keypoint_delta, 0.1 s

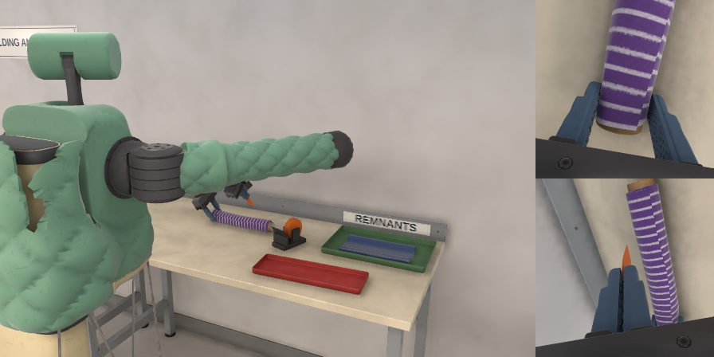R -91 627 1885, 35 73 59, -37 68 -63, 2. L -232 769 2050, 47 87 14, -44 37 -82, 44. Base. Camera 799, 0 28 96, 100 1 0

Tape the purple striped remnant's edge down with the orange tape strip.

R480523526498490512496498507 L500500500502499505498502497 B500500500
